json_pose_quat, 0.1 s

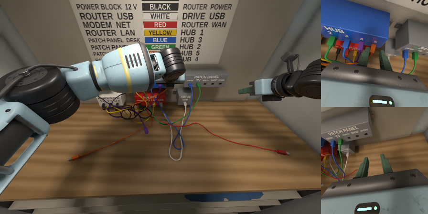R 586 -350 223, 77 8 -64, 9 -100 -1, 34. L 681 -39 206, 72 -3 -70, -1 -100 3, 29. Base. Head 0 40. Camera 189 0 474, 76 0 -65, 0 -100 0
{"right": {"position": [0.586, -0.350, 0.223], "rotation": [0.024, -0.904, -0.040, -0.424], "gripper": 0.034}, "left": {"position": [0.681, -0.039, 0.206], "rotation": [0.015, 0.921, 0.001, 0.390], "gripper": 0.029}, "base": [0.000, 0.000, 0.000], "head": [0.000, 0.701]}

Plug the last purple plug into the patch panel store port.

{"left": {"position": [0.653, -0.035, 0.227], "rotation": [0.035, 0.929, -0.053, 0.363], "gripper": 0.035}}
